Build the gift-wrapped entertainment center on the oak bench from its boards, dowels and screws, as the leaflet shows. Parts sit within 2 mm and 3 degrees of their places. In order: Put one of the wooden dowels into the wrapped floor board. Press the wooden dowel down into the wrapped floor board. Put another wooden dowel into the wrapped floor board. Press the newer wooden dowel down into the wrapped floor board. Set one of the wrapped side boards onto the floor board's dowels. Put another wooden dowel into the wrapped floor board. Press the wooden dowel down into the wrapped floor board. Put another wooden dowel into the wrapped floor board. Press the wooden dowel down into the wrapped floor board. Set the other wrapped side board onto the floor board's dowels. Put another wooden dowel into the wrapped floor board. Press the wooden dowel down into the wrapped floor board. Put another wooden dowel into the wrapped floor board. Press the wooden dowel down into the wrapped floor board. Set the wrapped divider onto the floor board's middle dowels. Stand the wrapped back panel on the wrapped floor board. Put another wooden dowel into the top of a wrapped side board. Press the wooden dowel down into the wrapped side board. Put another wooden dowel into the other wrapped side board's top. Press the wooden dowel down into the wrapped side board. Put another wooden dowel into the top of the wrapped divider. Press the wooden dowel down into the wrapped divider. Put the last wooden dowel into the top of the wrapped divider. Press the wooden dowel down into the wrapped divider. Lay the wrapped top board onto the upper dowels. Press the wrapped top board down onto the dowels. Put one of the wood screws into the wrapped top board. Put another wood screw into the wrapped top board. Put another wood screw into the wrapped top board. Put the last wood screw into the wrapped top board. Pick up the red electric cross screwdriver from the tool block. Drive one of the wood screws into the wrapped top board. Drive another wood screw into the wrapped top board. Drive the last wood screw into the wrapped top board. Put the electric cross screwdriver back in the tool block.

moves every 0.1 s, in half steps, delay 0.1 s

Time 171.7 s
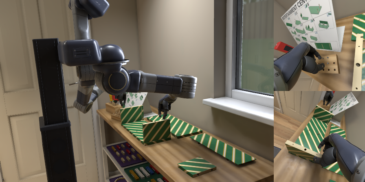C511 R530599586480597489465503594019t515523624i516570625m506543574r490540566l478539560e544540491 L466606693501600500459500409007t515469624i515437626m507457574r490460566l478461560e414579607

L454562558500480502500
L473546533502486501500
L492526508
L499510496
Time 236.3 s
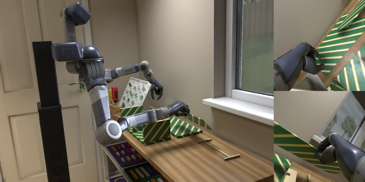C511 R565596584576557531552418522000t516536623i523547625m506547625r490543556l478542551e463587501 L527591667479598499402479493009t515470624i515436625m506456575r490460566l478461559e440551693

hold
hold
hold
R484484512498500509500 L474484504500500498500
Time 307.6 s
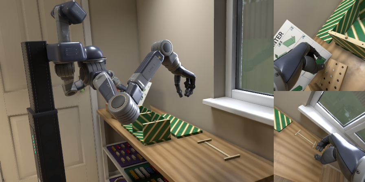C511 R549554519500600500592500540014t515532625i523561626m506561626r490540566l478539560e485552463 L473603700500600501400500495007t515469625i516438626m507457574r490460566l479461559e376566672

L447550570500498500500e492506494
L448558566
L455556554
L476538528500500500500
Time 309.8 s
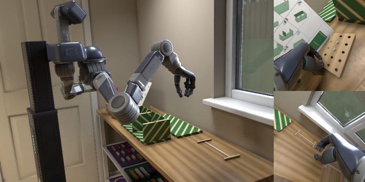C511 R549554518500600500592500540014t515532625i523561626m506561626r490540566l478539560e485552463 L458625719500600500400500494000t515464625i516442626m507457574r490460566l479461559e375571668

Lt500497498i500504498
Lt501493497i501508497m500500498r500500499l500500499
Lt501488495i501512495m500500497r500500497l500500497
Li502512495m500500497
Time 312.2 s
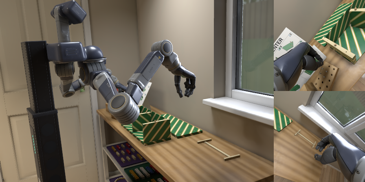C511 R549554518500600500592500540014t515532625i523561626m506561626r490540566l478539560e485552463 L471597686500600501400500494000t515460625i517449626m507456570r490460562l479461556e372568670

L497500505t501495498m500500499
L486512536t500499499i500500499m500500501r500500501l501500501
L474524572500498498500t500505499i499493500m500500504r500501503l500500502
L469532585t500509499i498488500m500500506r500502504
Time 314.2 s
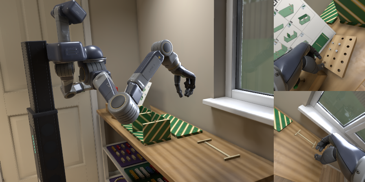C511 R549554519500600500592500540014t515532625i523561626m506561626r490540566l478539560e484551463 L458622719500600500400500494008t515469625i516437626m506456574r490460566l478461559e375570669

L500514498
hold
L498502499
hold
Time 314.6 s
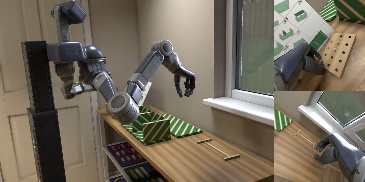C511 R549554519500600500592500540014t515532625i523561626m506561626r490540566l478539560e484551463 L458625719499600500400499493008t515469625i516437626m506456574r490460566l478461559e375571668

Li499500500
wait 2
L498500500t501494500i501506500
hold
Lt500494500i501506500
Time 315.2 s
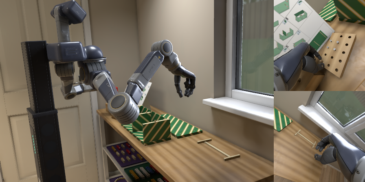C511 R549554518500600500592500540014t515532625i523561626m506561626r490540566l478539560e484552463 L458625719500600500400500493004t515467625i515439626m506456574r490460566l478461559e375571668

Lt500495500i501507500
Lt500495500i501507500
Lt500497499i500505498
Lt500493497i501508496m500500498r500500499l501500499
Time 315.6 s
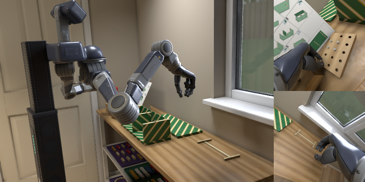C511 R549554518500600500592500540014t515532625i523561626m506561626r490540566l478539560e484552463 L458625719500600500400500493000t515463625i516444627m506456574r490460566l478461559e375571668

Lt501489495i502512495m500500497r500500497l501499497
Lt501488496m500500497
Lm500500497r500500497l501500497
Lt501491497i501510497m500500497r500500497l500500498
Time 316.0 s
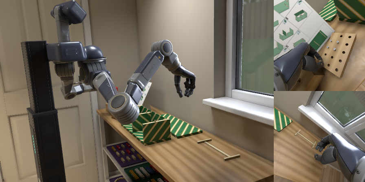C511 R549554519500600500592500540014t515532625i523561626m506561626r490540566l478539560e484552463 L458625719500600500400500493000t515462624i516444626m507456571r490460563l479460556e375571668

Lt501494498i501507498m500500497l500500498
Lt501496498i501506498m500500497r500500497l500500498
L498496500m500500497r500499498l500499498
L498488500l500499499
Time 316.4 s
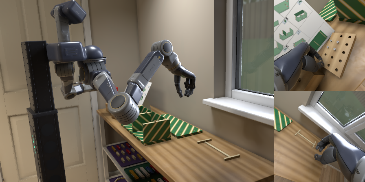C511 R549554519500600500592500540014t515532625i523561626m506561626r490540566l478539560e484552463 L458625719500600500400500493000t515463624i516444626m507456568r490460560l479460554e375571668

L498476499t501494499
L498466499
L504454483e485486508
L513440450
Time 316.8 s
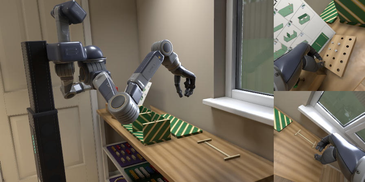C511 R549554519500600500592500540014t515532625i523561626m506561626r490540566l478539560e484552463 L458620719500600500400500493000t515463624i516445626m507456566r490459559l479459553e374570669

L517436426
L522440419t501493498m500500501
L525448416t501491498i501507498m500499500r499499499
L527452415t501490497i501508497m500499499l500500499e499494502
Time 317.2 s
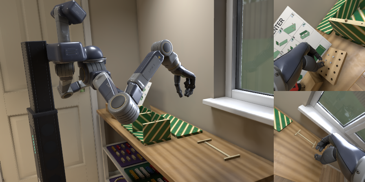C511 R549554518500600500592500540014t515532625i523561626m506561626r490540566l478539560e485552463 L463606703500600500400500493000t515463624i516444626m507456567r490459559l479459553e370569668

L529456415i502510497m500500497r500499498l500499499e504492507
L529458413t502490496i502512496m500500497r500499498l500499498
L531462413t502489496r500499498
L533464412
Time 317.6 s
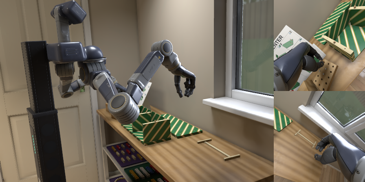C511 R549554519500600500592500540014t515532625i523561626m506561626r490540566l478539560e485552463 L469597684500600500400500493000t515462624i516444626m507455564r490457557l478458552e370568669

L535466412e537490518
L535468412500502500500
L535470412
L535472412
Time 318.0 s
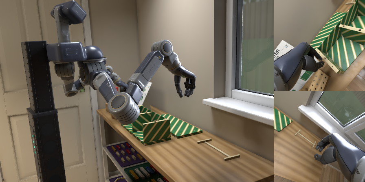C511 R549554518500600500592500540014t515532625i523561626m506561626r490540566l478539560e485552463 L477590665499600501400499494000t515462624i516445626m507455563r490457556l478458551e378567672

L534476410498500500500t502490497i502510496
L536480409t501491497i501509497e575486511
L538486409t501495498i501506498e580484508
L538492409i501505498m500500502r500501501l501501501e584490499
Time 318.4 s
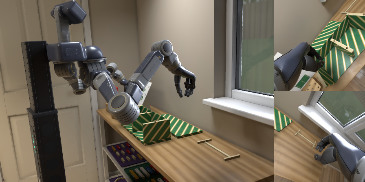C511 R549554518500600500592500540014t515532625i523561626m506561626r490540566l478539560e485551463 L485585645499600500400499494000t515462624i516444626m507455563r490457556l478458551e393565675

L535508414r500501502l501501502e575500488
L531530425500500498500m500501503r500501502
L522540445t501495499r500500502l500500502
L509534475t501494499
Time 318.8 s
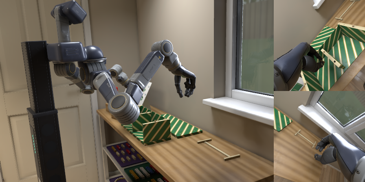C511 R550554518500600500592500540014t515532625i523561626m506561626r490540566l478539560e485551463 L493589627499600500400499494000t515463624i516444626m507456566r490458558l479459553e409565672

L499522496t501495499
hold
hold
hold
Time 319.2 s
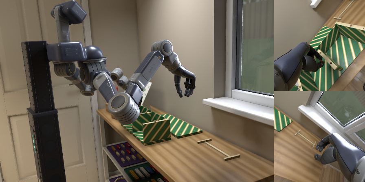C511 R549554518500600500592500540014t515532625i523561626m506561626r490540566l478539560e485552463 L494593625500600500400500494000t516463624i516444626m507456567r490458559l478459554e410568670

L489506480
L481514465500500502500
L484516475
L492512492
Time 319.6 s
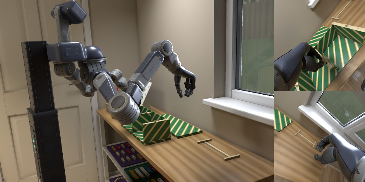C511 R549554518500600500592500540014t515532625i523561626m506561626r490540566l478539560e485552463 L492595621499600500400499494000t516463624i516444626m507456567r490458559l478459554e410569669

L496508499
L499508502
L499506502
L498504500
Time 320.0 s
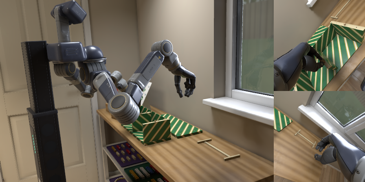C511 R549554518500600500592500540014t515532625i523561626m506561626r490540566l478539560e485552463 L492597620499600500400499494000t516463624i516444626m507456567r490458559l478459554e410571668

hold
L496502501
L496504501
L498504500
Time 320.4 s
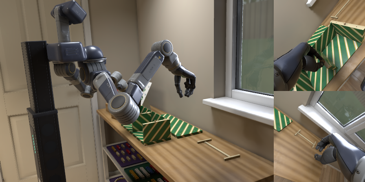C511 R549554518500600500592500540014t515532625i523561626m506561626r490540566l478539560e485552463 L492598620499600500400499494000t516463624i516444626m507456567r490458559l478459554e409571668

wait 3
Lt500497499i500503499
Lt500499500i500501500
Lt500502500i500498500
Lt500503500i500497500
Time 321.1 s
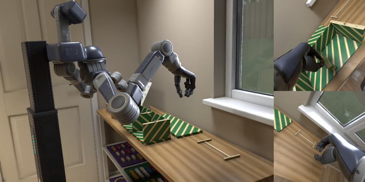C511 R549554518500600500592500540014t515532625i523561626m506561626r490540566l478539560e485552463 L492598620499600500400499494000t516463625i516443626m507456567r490458559l478459554e409571668

Lt500504500i500496500
Lt500504500i499496500m500500502r500501502l500501501
Li499497500m500500504r500500502l501502503
Lm500500505r500500502l500501504
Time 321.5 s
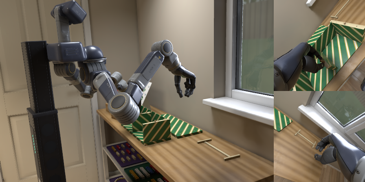C511 R549554518500600500592500540014t515532625i523561626m506561626r490540566l478539560e485552463 L492599620499600500400499494005t516468625i516439626m507456568r490459560l478460554e409571668

Lm500500505r500500502l500501504
Lm499500502r500500502l500500502
Lm499500502r500500502l501500502
Lr500500502
hold
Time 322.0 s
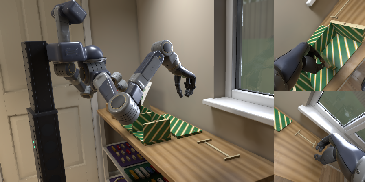C511 R549554518500600500592500540014t515532625i523561626m506561626r490540566l478539560e485552463 L492599620499600500400499494006t516469624i515438626m506456573r490459564l479461559e409571668

Lm500500501r500501501
Lr500501501
L496492499e504490507
L496476499501500498500
L504472501r500500501
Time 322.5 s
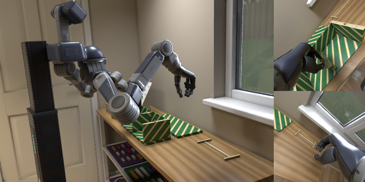C511 R549554518500600500592500540014t515532625i523561626m506561626r490540566l478539560e485552463 L492597620499600500400499494006t516469624i515438626m506457574r490460565l479461560e409570668

L521480501
L523492501500500498500
L511502502
L499508502
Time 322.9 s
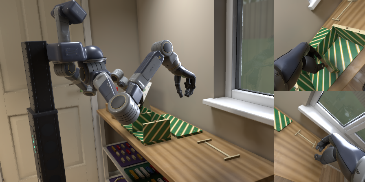C511 R550554518500600500592500540014t515532625i523561626m506561626r490540566l478539560e485552463 L496594620500600501400500494006t516469624i515438626m506457574r490460566l479461560e413568669

L496512501
L496516499
L498520500
L498526500t500501500
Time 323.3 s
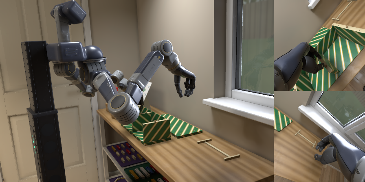C511 R549554518500600500592500540014t515532625i523561626m506561626r490540566l478539560e485552463 L495596620501600500400501494006t515468624i515438626m506457574r490460566l479461560e412569668

L499534502
L499540502
L499544502
L499546504
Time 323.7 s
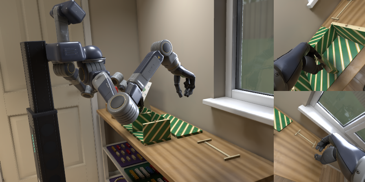C511 R549554518500600501592500540014t515532625i523561626m506561626r490540566l478539560e485551464 L495599620501600500400501494006t514468623i515438626m506457574r490460566l479461560e411571667

L499546504t502501502
L501546504
L501546506t503502503
hold
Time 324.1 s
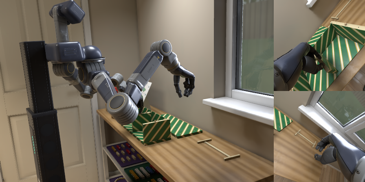C511 R548553518500600501592500540014t515532625i523561626m506561626r490540566l478539560e485552464 L495600620501600500400501494005t513467623i515438626m506457574r490460566l479461560e410572667

Lt504503503
Lt504504502
hold
Lt505505502
Rt500499500i501502500m500499499 Lt505505502
Rt500490502i500513503m499493494 Lt505505502
Rt500474502i498529502m499482476 Lt505506502
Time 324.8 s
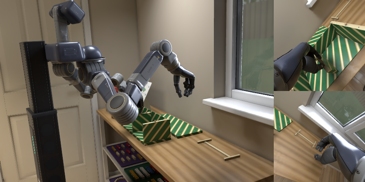C511 R548553518500600501592500540015t515531625i524563626m506561625r490540566l478539560e485552464 L495600620501600501400501494005t514467624i515438626m506457574r490460566l479461560e410572667

Rt500463500i496536499m500485462 L501546504
Rt500466496i493530495m501492464 Lt505506502e485510495
Ri493517496m501500475
Rt500492498m500500488 Lt506506503
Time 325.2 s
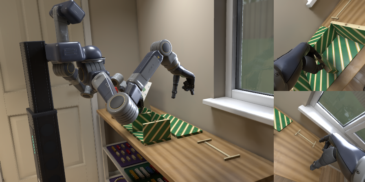C511 R549553518500600501592500540065t515492624i518602625m506544583r490540566l478539560e485552464 L495600620501600501400501494006t514468624i515438626m506457574r490460566l479461560e411571667

hold
Rm500500498
hold
hold
L501516504t507511502i500495500
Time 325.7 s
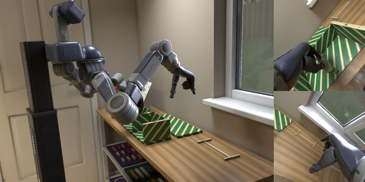C511 R549553518500600501592500540072t515488623i515606623m506544575r490540566l478539560e485552464 L495600620501600501400501494006t514468625i515438626m506457574r490460566l479461560e411571667

L499488502t507521501i500488500
L500468500t505524500
L496456499t498510499
L493470497t495497499
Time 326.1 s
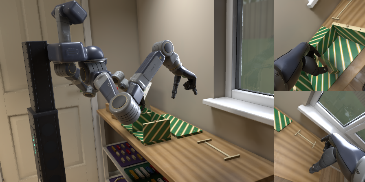C511 R550554519499600500592500540072t515488623i515606623m506544575r490540566l478539560e485552463 L496596621500600500400500494031t521488626i516427626m506456574r490460566l479461560e412570668

Lt495493499
Lt497494499
L499502502
hold
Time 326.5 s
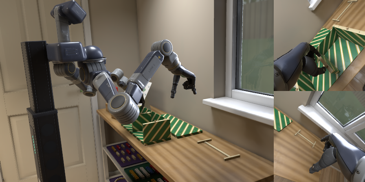C511 R549554518500600500592500540072t515488623i515606623m506544575r490540566l478539560e485551463 L496593620500600500400500494025t515482624i516426626m506456574r490460566l479461560e413568668

hold
hold
hold
hold
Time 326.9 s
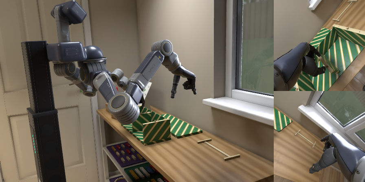C511 R549554518500600500592500540072t515488623i515606623m506544575r490540566l478539560e485551463 L495593620500600500400500494025t515481624i516426626m506456574r490460566l479461560e413569668

hold
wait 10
B502495496
B507483486
B511470475
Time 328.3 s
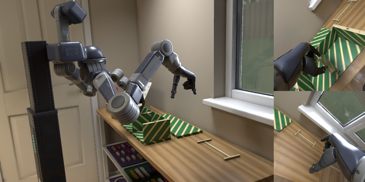C511 R549553518500600500592500540072t515488623i515606623m506544575r490540566l478539560e485551463 L496593620501600500400501494025t515481624i516426626m506456574r490460566l479461560e414569668

B513464470
B512467473
B508480483
hold
